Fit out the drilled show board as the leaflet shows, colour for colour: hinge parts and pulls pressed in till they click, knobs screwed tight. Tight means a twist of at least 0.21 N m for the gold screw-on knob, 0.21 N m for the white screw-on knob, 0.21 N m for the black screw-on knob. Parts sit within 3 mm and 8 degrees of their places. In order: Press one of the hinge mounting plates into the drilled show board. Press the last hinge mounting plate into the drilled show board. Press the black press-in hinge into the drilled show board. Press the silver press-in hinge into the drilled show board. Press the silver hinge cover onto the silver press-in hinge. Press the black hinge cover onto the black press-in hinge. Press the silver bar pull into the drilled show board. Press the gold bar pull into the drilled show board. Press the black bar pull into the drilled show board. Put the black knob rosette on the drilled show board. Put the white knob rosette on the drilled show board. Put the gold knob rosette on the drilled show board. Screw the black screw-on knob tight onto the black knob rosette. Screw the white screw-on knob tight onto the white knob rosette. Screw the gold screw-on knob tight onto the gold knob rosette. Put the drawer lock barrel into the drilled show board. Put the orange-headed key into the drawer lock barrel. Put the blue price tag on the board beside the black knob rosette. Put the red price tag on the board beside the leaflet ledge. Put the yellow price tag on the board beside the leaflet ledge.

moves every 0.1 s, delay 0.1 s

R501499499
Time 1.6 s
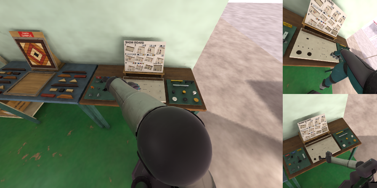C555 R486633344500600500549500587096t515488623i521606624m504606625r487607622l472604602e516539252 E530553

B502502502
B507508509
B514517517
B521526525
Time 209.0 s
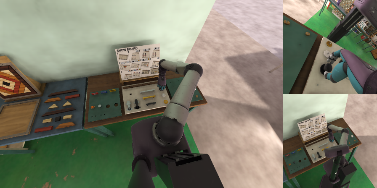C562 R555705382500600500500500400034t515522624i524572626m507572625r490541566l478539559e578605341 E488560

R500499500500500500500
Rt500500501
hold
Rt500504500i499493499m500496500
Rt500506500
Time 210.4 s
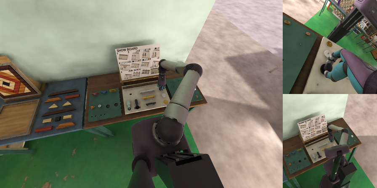C562 R556705382500600500499500400026t515525624i524565625m507567625r490541563l479540557e578606341 E488560

R499500498500544500500l501501498
R499500498500558500500t501512497i499495499r500500497l500500498e534505478
R498500498500566500500t502514497m500495499r500501497l500500498
R498500498500570501500i500494499l500500498
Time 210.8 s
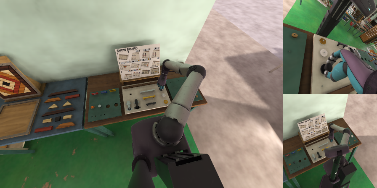C562 R555705382501600500452500412025t515526624i523565625m506567625r490541560l479540554e587607335 E488560

R498499498500571501500t502513497r500501497l500501498
R498499499501572501500l500501498
R498499499501572501500
R498499499501572501500r500501499l500501499
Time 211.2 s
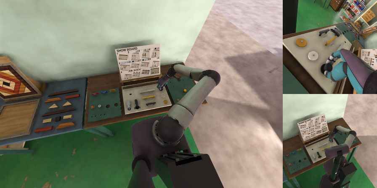C562 R555705382501600500404501471025t515526624i524565625m506566625r490542557l478541552e600602322 E488560

R498499499500572501500
R498500500500572501500
R498500500501572501500
R498500500501572500500
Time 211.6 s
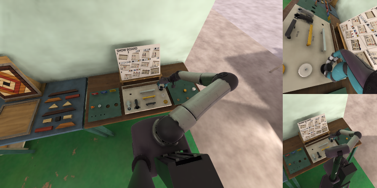C562 R554705382500600499412501547025t515525625i524564625m506566625r490542556l478542551e604591314 E488560

R498499500501572500500
R499499500501572500500
R500499500501572499500e444469539
R501499500500572498500
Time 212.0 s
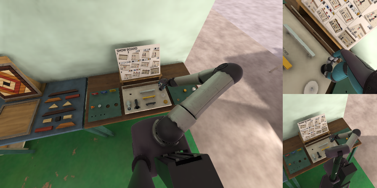C562 R554705383498600499472500596025t513524625i524563625m506565625r490542556l478542551e592579322 E488560

R502499500500572498500t505515497i499497499m500498499r500501499e440488541
R502499499500572497500
R502499499500571497500e454507533
R501500499499571498500
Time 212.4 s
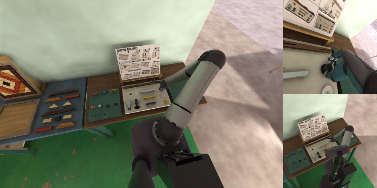C562 R555705383498600501549500587025t514524625i524563625m506566625r490543556l478542551e576576333 E488560

R501500498499571499500
R500500498499572499500e478526522
R500499498499572499500
R500500498499572500500
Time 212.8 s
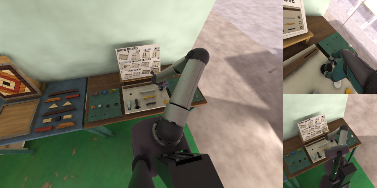C562 R556705383500600501596500526025t514524625i524563625m506566625r490543556l478542551e568583340 E488560

R500500498499571500500
R500500498499571500500
R500500498499571500500
R500500498499572501500
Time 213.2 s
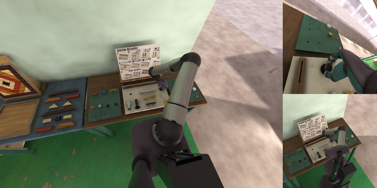C562 R556705382500600501587500450025t515525625i524564625m506566625r490543556l478542551e568593343 E488560

R500500498499572501500
R500500497499572501500t504513497i499494498m500496499
R499500498500571501500
R499500498500570501500
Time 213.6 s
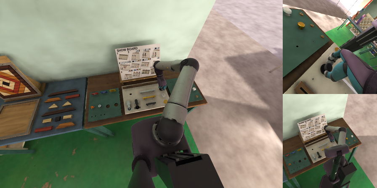C562 R556705382500600500525500403025t516525625i524564625m506566625r490543556l478542551e573601342 E488560

R499500498500563501500
R500499498499553501500e535514481
R500499499499535501500
Rt501514497m500497499e518511489
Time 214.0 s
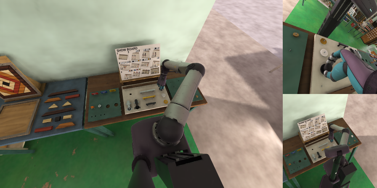C562 R555705381500600500460500408025t516525625i524564625m506566625r490543556l478542551e583605337 E488560

R500500499500508500500
hold
hold
hold
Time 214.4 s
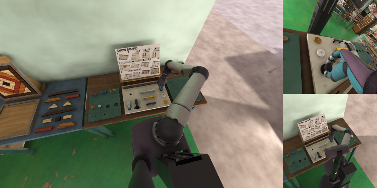C562 R555705382500600499450500413025t515525625i524564625m506566625r490543556l478542551e585607336 E488560

R499500499501486500500t502510498i499496499m500497499
R500500499501472500500t501503500i500499500m500499500
R500500499501454500500t500499500i500501500m500501500
R500500500500442500500t499497500i500503500m500504500
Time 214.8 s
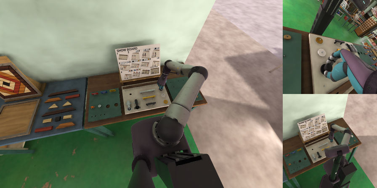C562 R555705382500600500465500406026t516524625i524565625m506566625r490543556l478542551e582606339 E488560

R500499500500434500500t499496500i500505500m500505500
R499499501499430500500i500504500
R500498501500428499500
R499499501500428499500t500500499i500502500r500498504l501498502
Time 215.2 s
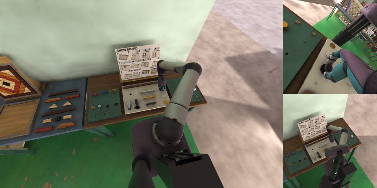C562 R556706382499600500535501406035t515521625i524569625m506571625r490543556l478542551e573602343 E488560

R499498501500428499500t500501499l500499503
R499499501500428499500r500498507l501498506
R498498501500428499500t500501500r500500504l500499504
R498499500500428500500r500500504
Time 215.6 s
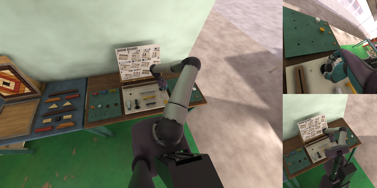C562 R556706382500600500591500460035t515521624i524571625m506572625r490541561l478540555e570592342 E488560

R498499499500429500500l500500502
R497499498500429500500r500500502e511470483
R497499498500429500500r500500502
R497499497500429500500l500500501e522477477
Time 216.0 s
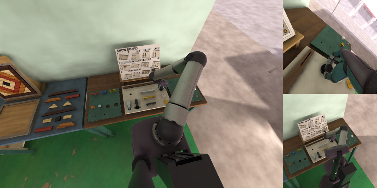C562 R556705383500600500593500537035t515522624i524571625m506572625r490541564l478539558e573582337 E488560

R498499497500429500500r500499501
R498499496500429500500l501500501e536488470
R498499496500428500500t499501500e544495466
R499500496500428501500e551504462
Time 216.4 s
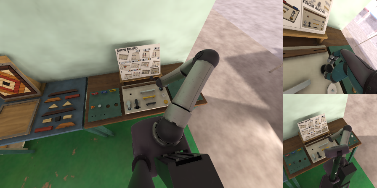C562 R555705383500600500539500592035t516521624i524571625m506572625r490540566l479539559e582576329 E488560

R500500496500428501500t499502500e555514459
R501500495500429501500t500501500
R503499496501429500500
R505499497501429500500
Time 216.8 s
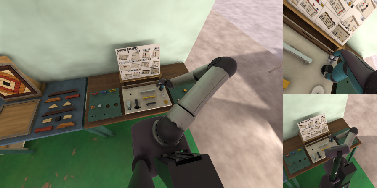C562 R553705383500600499462501592034t515522625i524571625m506572625r490540566l479539559e598582318 E488560

R507499498501429500500t499501500e531547483
R507499498501429500500
R505499499500429501500
R504499499499430501500
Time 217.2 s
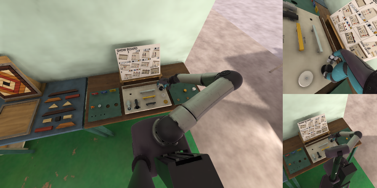C562 R554705382501600500407501537035t515522625i524571625m506572625r490540566l479539559e605596315 E488560

R503499500499430501500t499502499
R502498500499429501500
R501498500499429501500t500501500
R501498500499429500500t500499500
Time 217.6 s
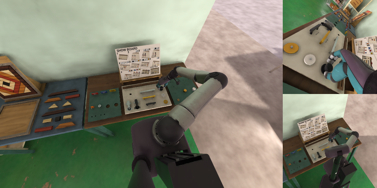C562 R555706381501600501408501460033t515523624i524571625m506572625r490540566l479539559e596605327 E488560

R500498500499429500500
R500498501499431500500
R499498501498438500500e461503526
R499498501499449499500
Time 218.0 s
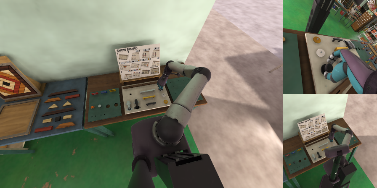C562 R556705381500600501463501407034t515522624i524571625m506572625r490540566l479539559e583606338 E488560

R499499501499466499500
hold
hold
hold
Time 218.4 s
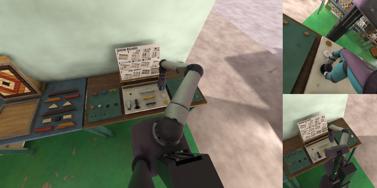C562 R556705382500600500499500400034t515522624i524571625m506572625r490540566l479539559e578606341 E488560

R500499499500499500500
hold
hold
Rt500504500i500496500m500495500
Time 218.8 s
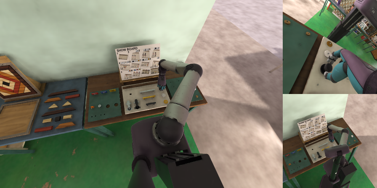C562 R556705382500600500500500400034t515522624i524571625m506572625r490540566l479539559e578606341 E488560

hold
Rt500504500i500495500m500495500
Rt500499500i500495500m500494500
Rm500499500
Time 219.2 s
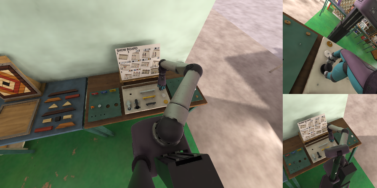C562 R556705382500600500500500400028t515524624i524566625m506567626r490540566l479539559e578606341 E488560

Ri500495500
Rt501506500i500499500m500498499
Rt501510499i499497499m500495498r500500498l500500498
R500500499500502500500r500500497
R499500499500513500500t501509498i499495498m500493498l500500497
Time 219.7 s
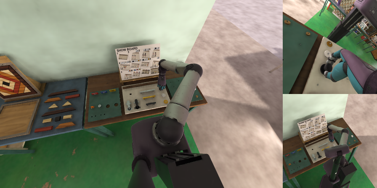C562 R556705382500600500500500400026t515525625i524565626m506566626r490540564l479540558e578606341 E488560

R499500498500528500500r500500497
R499500498500545500500r500500497l501500498
R499500498500558500500m500494498l501501498
R499500499500566500500t500510498i499496499r500500497l500501498e542501469
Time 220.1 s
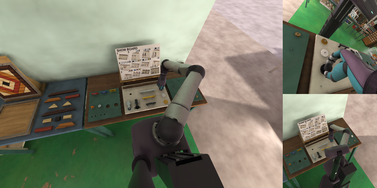C562 R555705382501600500460500408025t515524624i524564625m506565626r490540561l479540555e584607337 E488560

R499499499500569500500t501511498l500500498
R499499499500571501500t501512497i499495499m500494498r500501497l500500498
R499499499500571501500t501513497i499494499m500493498l500501498
R499499499501572501500l500501498
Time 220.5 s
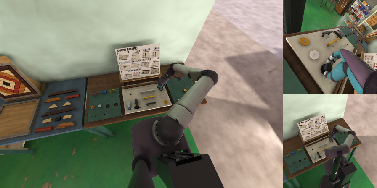C562 R555705382501600500408501462025t514524624i524564625m507565626r491541558l479540553e598604326 E488560

R499499499501572501500r499501499
R499499500501572501500t502513497r499501499l500501499
R499499500501572501500
R499500500500572500500
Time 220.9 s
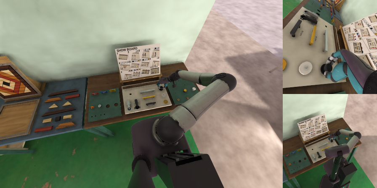C562 R554705382500600500408500539025t515524624i524563625m507564626r490542557l478542551e605595314 E488560

R499500499500572500500i499495499r500501499
R499499499501571500500
R500499499501571500500e452460533
R500499499501571499500e443469540
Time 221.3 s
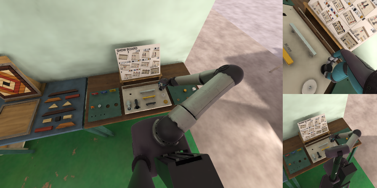C562 R554705383499600499463500593025t513523624i523562625m507564626r490542556l478542551e596581319 E488560

R501499499500572498500
R501499499500572498500t504515497i500497499m499494498r500501500e439488542
R501499499500571498500
R501499498499571498500e452507533
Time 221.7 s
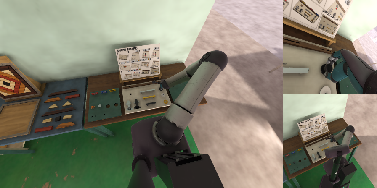C562 R555705383498600501541500591025t513523624i524562625m506564626r490543556l478542551e579576331 E488560

R500500498499571498500
R500500498499571499500e471519524
R499500498499571499500
R499499498499571500500
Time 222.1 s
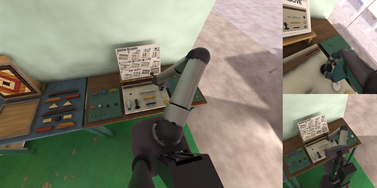C562 R556705383500600501594500535025t514523624i524562625m506564626r490543556l478542551e569580339 E488560

R499500498499571500500
R499500498499571501500
R498500498499572501500
R499500498499572501500
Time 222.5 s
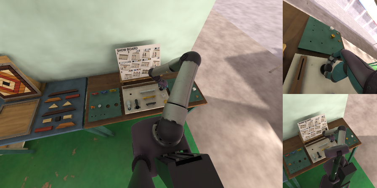C562 R556705382501600501591500458025t515523624i524563625m506564626r490543556l478542551e567590343 E488560

R498500499499571501500
R499500499500571501500
R499500499500571501500
R499500499500572501500
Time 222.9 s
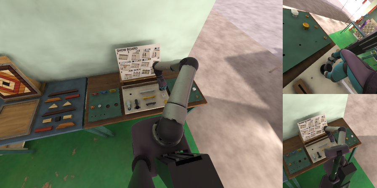C562 R556705381501600500535500406025t515524624i524563625m506564626r490543556l478542551e571599343 E488560

R499500499500570501500
R499500499500563501500e538518481
R499499500500552501500e538517479
R500500500500535501500
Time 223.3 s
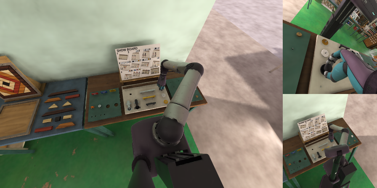C562 R555705381500600499465500406025t515524624i524563625m506564626r490543556l478542551e581605339 E488560

hold
R500500500501508500500
hold
hold
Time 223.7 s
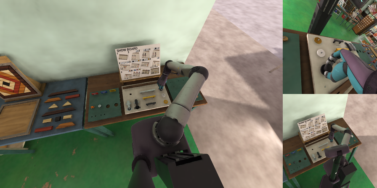C562 R555705381500600499450499413025t514524624i524563625m506564626r490543556l478542551e585606336 E488560

hold
R500500500501487500500t502511498i499497499m500495498
R500500500501472500500t501504500i500499500m500498500
R500500501501454500500t500499500i500501500m500501500
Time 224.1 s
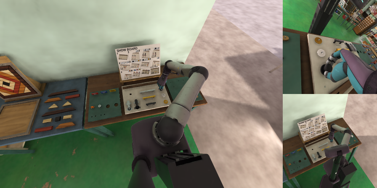C562 R555705381500600499460500408025t515523625i524563625m506564626r490543556l478542551e583606337 E488560

R500500501501441500500t499497500i500503500m500504500
R500500501500434500500t499495500i500505500m500506500
R500499502500430500500m500504500
R500498502500429500500t500499500i500505500m500504500r500499501l500499501
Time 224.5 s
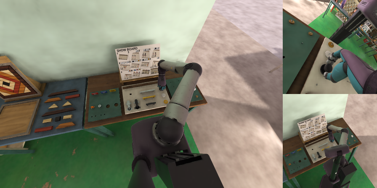C562 R556706382500600500526500403035t514519625i524568626m506570626r490543556l478542551e575603342 E488560

R499499502500428499500t500502500r500500503l500500503
R499499501500428499500t501503500r500498506l500499504
R498499501500428499500r500499503l501497504
R498499501500428500500t501502500r500497504l501498505
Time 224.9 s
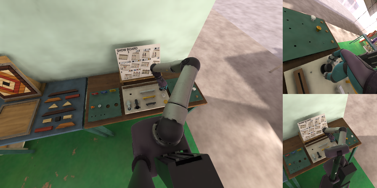C562 R556706382500600500587500451035t515521625i524571625m506572626r490541561l478541555e570594343 E488560

R498499500500429500500r500498504l500500503
R498499499500429500500l500500503
R498499498500429500500e511469483
R497499498500428500500r500501501
